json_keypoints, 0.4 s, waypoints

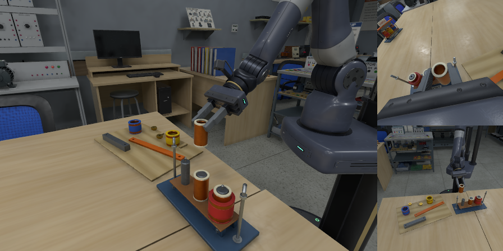R 494 148 960, 69 49 -54, 58 -81 0, 37. Base. Camera 540 636 1160, -2 -92 -39, -100 2 1
{"arm": {"points": [411.7, 89.9, 1024.6, 477.5, 171.8, 959.9, 510.8, 125.1, 960.1]}, "base": [0.0, 0.0, 0.000]}

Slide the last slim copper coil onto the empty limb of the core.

{"arm": {"points": [413.0, 97.3, 1012.2, 480.8, 176.5, 947.9, 509.7, 136.4, 948.0]}}
